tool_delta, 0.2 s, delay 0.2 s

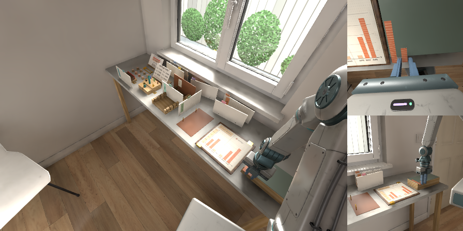R 349 717 284, -1 100 0, 68 1 -74, 19. Base. Camera 1540, 0 74 67, 100 0 0

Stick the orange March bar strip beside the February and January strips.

R500500504
